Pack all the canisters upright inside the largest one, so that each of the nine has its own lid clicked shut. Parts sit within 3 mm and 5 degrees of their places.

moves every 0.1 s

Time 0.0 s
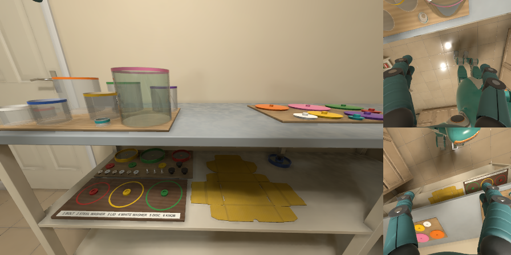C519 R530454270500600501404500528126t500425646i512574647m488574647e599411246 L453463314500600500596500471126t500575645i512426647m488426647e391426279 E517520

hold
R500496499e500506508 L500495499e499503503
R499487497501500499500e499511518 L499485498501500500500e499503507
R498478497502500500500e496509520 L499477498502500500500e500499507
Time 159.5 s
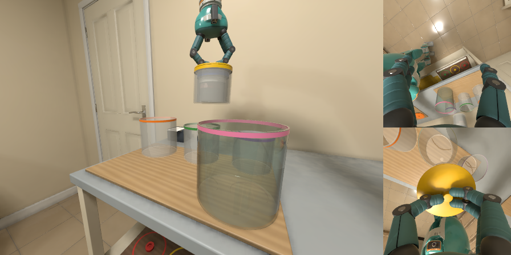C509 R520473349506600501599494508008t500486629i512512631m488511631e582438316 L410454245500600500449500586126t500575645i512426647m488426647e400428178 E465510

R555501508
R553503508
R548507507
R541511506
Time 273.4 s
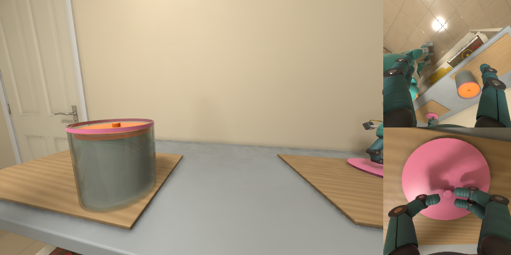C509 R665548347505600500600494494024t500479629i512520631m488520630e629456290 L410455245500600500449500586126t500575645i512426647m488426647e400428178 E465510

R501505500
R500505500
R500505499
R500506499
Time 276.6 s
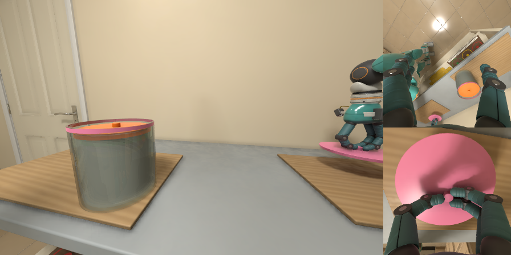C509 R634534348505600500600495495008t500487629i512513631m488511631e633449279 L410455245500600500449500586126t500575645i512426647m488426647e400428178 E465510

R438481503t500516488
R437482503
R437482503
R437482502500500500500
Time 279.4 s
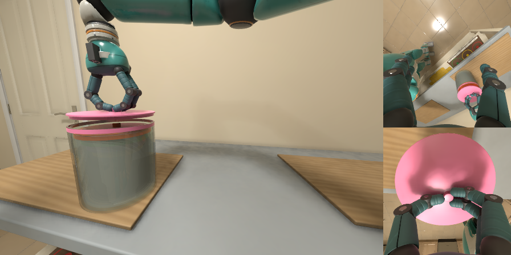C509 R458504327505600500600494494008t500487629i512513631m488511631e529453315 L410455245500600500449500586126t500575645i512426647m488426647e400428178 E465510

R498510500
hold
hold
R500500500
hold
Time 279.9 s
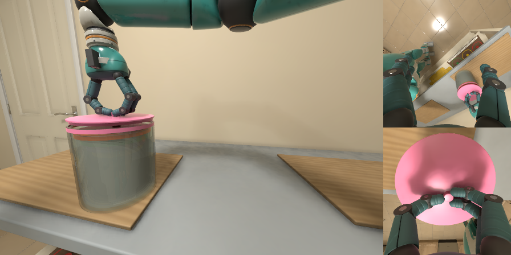C509 R458506327505600500600495494008t500487629i512513631m488511631e528454315 L410455245500600500449500586126t500575645i512426647m488426647e400428178 E465510

hold
hold
R499500500
R499501500499500499500
R499502500498500498500
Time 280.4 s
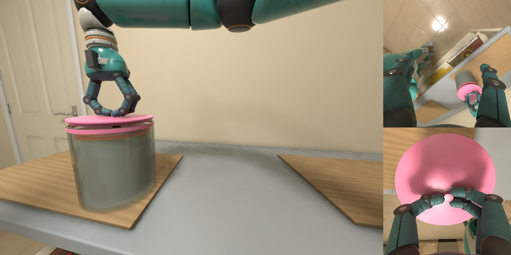C509 R458506327506600499600494495008t500487629i512513631m488511631e528454315 L410455245500600500449500586126t500575645i512426647m488426647e400428178 E465510

R499503500
R499503500
R500504500
R500505500
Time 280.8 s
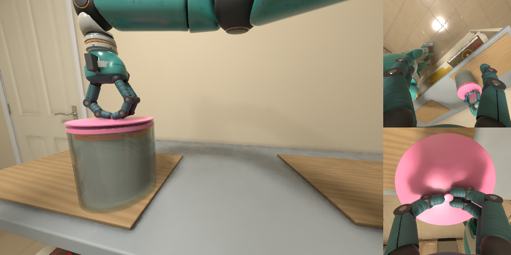C509 R457508327507600498600493495008t500487629i512513631m488511631e527455315 L410455245500600500449500586126t500575645i512426647m488426647e400428178 E465510

R500506500
R500506500t500516490i500484490m500484489
R500507500
R500509500
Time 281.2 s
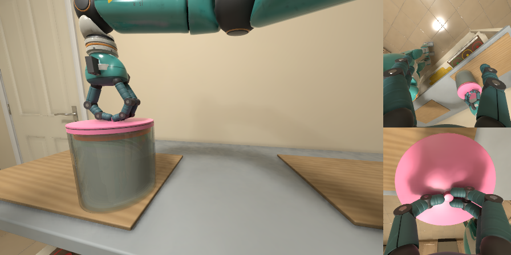C509 R457509327506600498600494495008t500487629i512514631m488511631e527456315 L410455245500600500449500586126t500575645i512426647m488426647e400428178 E465510

R500512500
R500514500
R500516500t500516489i500484491m500484491
hold
hold
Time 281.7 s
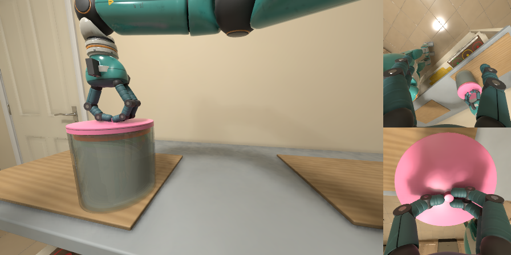C509 R457510327506600498600494494009t500487628i512514630m488512630e527456316 L410456245500600500449500586126t500575645i512426647m488426647e400428178 E465510

R500515500
hold
R500514500
R500510500
R500505500
R500501500
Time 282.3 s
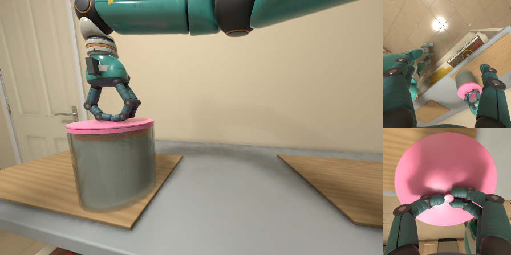C509 R457509327506600498600493494009t500487628i512514630m488511631e527456316 L410455245500600500449500586126t500575645i512426647m488426647e400428178 E465510

R500498500
R500497500
R500496500
R500496500
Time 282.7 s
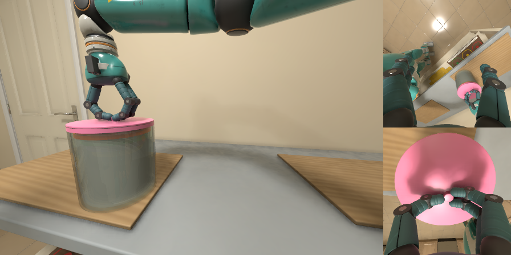C509 R458509327507600498600493494008t500487629i512514631m488511632e527456315 L410454245500600500449500586126t500575645i512426647m488426647e400428178 E465510

hold
hold
R500500500
Rt500519487i500482489m500483488
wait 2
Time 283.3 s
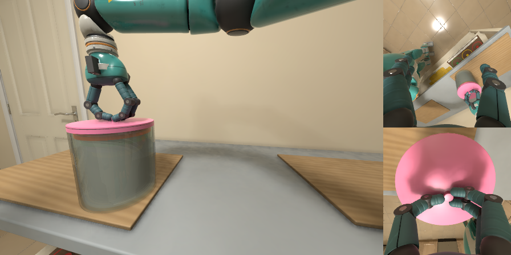C509 R457509327507600498600493495008t500487629i512514632m488511632e527456315 L410455245499600500449499586126t500575645i512426647m488426647e400428178 E465510

R500500500500500500500
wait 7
Rt500516489i500484491m500485490
Rt500507496i500493497m500493496
Rt500499500i500501500m500501500
Rt500498500i500502500m500502500
Rt500497500i500504500m500504500
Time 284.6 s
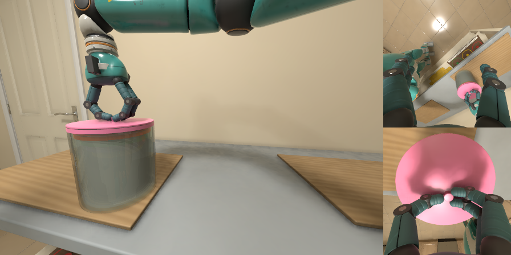C509 R457509327506600498600493494011t500486630i512515632m488512633e527456315 L410455245500600500449500586126t500575645i512426647m488426647e400428178 E465510

Rt500496500i500505500m500504500
Rt500491500i500508500m500511499
Rt500493500i500505499m500509499
Ri500502499m500506499
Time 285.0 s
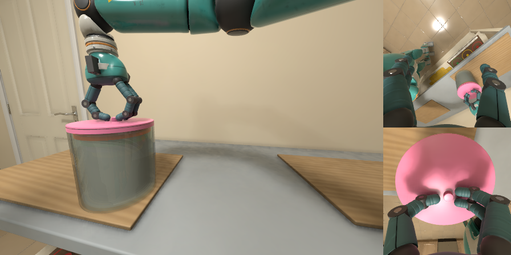C509 R457509327506600498600493494026t500479629i512522631m488521632e527456315 L410455245500600500449500586126t500575645i512426647m488426647e400428178 E465510

Rt500497500m500501499
R500500500
R500497500
R500493500
R501485499t500501501
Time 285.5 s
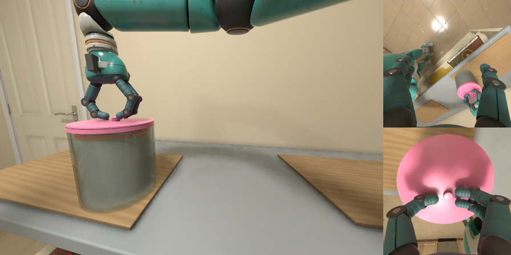C509 R457508327507600498600493494028t500477629i512521631m488521631e527455315 L410455245500600500449500586126t500575645i512426647m488426647e400428178 E465510

R503477498t500501500
R513470490501500501500
R526466480
R536465473
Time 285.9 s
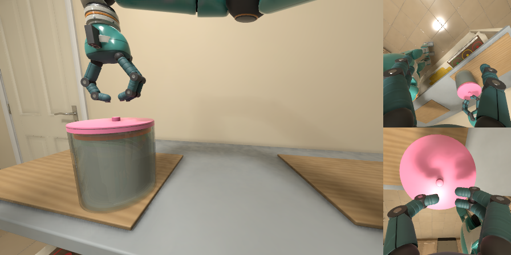C509 R463496322506600499600494495027t500477629i512521631m488521631e534448316 L410455245500600500449500586126t500575645i512426647m488426647e400428178 E465510

R540468470501500500500
R538474471
R531481475
R523487482
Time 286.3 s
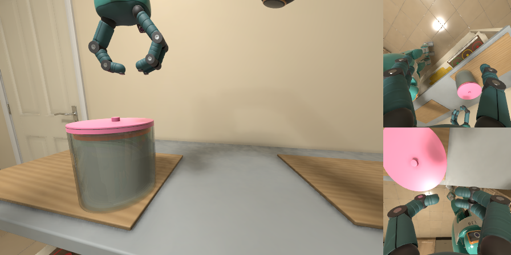C509 R479484310505600501600495495027t500477629i512521631m488521631e548441318 L410455245500600500449500586126t500575645i512426647m488426647e400428178 E465510

R515491488
R508495494
hold
R500500499
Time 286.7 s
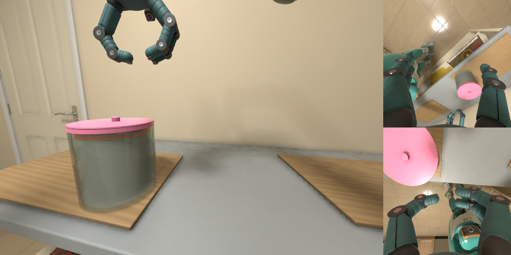C509 R483482307505600500600495494027t500477629i512521631m488521631e552440318 L410455245500600500449500586126t500575645i512426647m488426647e400428178 E465510

hold
hold
hold
hold
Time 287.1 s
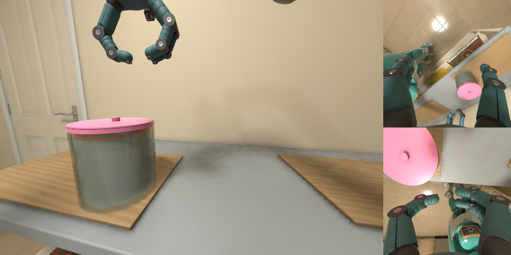C509 R483482307506600500600494495027t500477629i512521631m488521631e552440318 L410455245500600500449500586126t500575645i512426647m488426647e400428178 E465510

hold
hold
hold
hold
